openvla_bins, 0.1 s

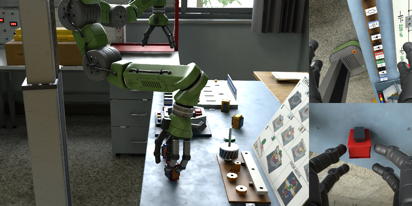R 40 175 1081, -24 95 21, 43 30 -85, 41, tips 18 -29 147, 18 29 147, -18 28 146, -18 -28 146. L 20 -290 1845, 0 94 33, 95 11 -30, 126, tips 18 74 147, 18 -74 147, -18 -74 147, -18 74 147. Base. Camera 574, 0 -94 -33

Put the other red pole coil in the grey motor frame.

128 128 128 128 128 128 78 128 130 128 128 126 128 128 126 129 128 130 129 128 128 128 128 128 128 255 128 128 128 128 128 128 128 128 128 128 128 128 128 128 128
